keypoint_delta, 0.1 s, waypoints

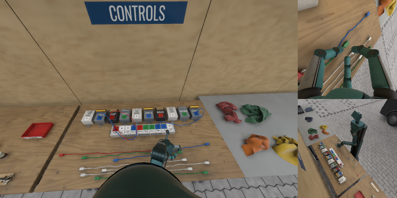R 178 711 215, 70 71 7, 44 -35 -83, 26, tips 0 -21 152, 18 11 152, -18 11 153. Base. Camera 771, 0 72 70, 100 0 0

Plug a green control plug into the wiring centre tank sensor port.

R536541498496500511504496506t500500500i500500500m500500499 B500500500
